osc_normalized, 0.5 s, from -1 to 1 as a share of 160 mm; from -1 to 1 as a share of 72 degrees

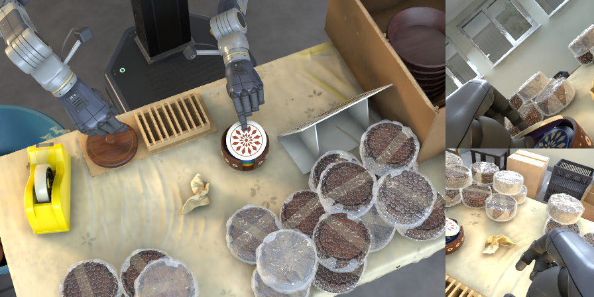R 547 -357 181, -2 46 -89, 100 4 0, 19, tips 15 23 125, 15 71 126, 6 43 75, -10 41 66, -21 39 59. L 630 -96 87, 66 -14 -74, -69 25 -67, 1, tips 15 -34 124, 17 -55 126, 6 -45 62, -10 -42 56, -22 -42 51. Camera 1364 -508 1408, -46 22 -86, 46 89 -2

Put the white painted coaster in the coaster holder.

[-0.071, -0.030, -0.070, -0.005, 0.005, -0.195, 0.60, 0.000, 0.000, 0.000, 0.000, 0.000, 0.000, 0.000, 0.000, 0.000, 0.000, 0.000, 0.000, 0.000, 0.000, 0.000, -0.049, 0.017, -0.155, 0.023, 0.124, -0.016, 0.65, -0.001, 0.067, -0.004, -0.010, -0.081, -0.006, 0.000, 0.004, 0.033, 0.001, 0.008, 0.036, -0.001, 0.004, 0.026]
